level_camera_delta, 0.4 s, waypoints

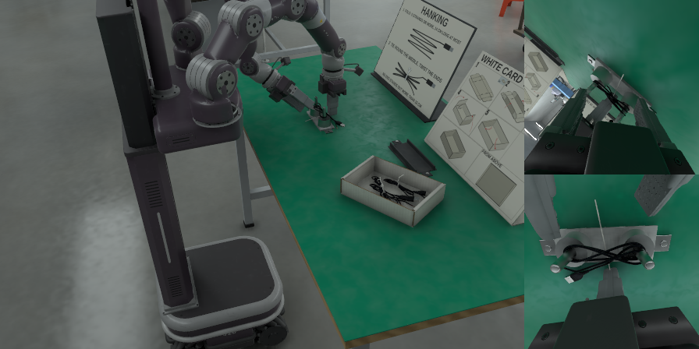R 178 815 1541, -1 100 0, -38 0 92, 0. L 84 776 1519, 75 65 -13, -31 52 80, 76. Base. Camera 838, -4 56 82, 100 7 0

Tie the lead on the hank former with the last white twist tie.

R501500500 L503509501501500502468 B500500500
